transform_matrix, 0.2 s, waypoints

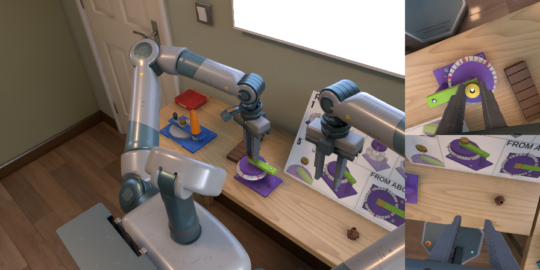R 463 -79 199, 0 0 -100, 7 -100 0, 42. L 463 202 109, 0 0 -100, 15 99 0, 24. Camera -167 -434 944, 44 64 -63, 76 -64 -11
right matrix: 0.997 0.072 0.000 0.463 0.072 -0.997 -0.003 -0.079 0.000 0.003 -1.000 0.199; gripper: 0.042
left matrix: -0.989 0.146 0.003 0.463 0.146 0.989 0.002 0.202 -0.003 0.003 -1.000 0.109; gripper: 0.024

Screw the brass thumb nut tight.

right matrix: 0.997 0.072 0.000 0.463 0.072 -0.997 -0.004 -0.079 0.000 0.004 -1.000 0.199
left matrix: -0.756 0.654 0.003 0.462 0.654 0.756 0.000 0.202 -0.002 0.002 -1.000 0.109; gripper: 0.000
